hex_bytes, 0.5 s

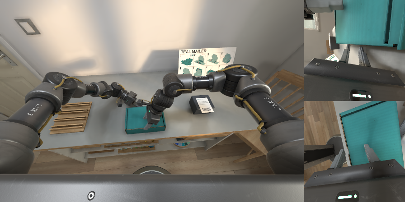R -35 577 284, -42 90 -12, -10 9 99, 60. L -62 618 424, 83 46 -31, -44 89 16, 26. Base. Head 0 53. Camera 664, 0 80 61, 100 0 0

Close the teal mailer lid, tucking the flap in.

8A47DD68081180E804CDD7E56F8683800800800FFF800800800800800
